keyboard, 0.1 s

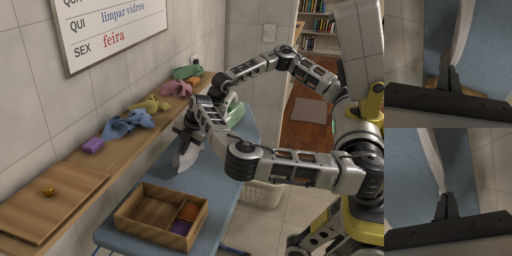R 28 635 1104, -35 94 2, -85 -33 41, 2. L -47 635 940, -31 94 14, 85 34 -41, 2. Base. Camera 1653, -1 50 87, 100 2 0

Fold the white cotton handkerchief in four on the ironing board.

R> z2 L> z2
